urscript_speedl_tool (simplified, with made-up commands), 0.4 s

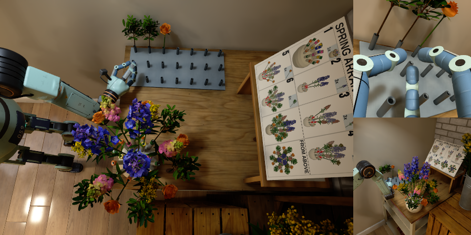R -154 844 514, 44 5 89, 90 0 -44, 18, tips 0 -16 146, 15 8 147, -15 9 147. Base. Camera 955, 4 95 32, 100 -4 0

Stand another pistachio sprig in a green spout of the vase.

speedl(in_tool([-0.001, 0.023, 0.189, 0.44, -0.08, 0.08]), a=5)
rq_move(224)
set_thumb([0.000, 0.000, 0.000])
set_index([0.000, 0.000, 0.000])
set_middle([0.000, 0.000, 0.000])
set_base([0.000, 0.000, 0.000])
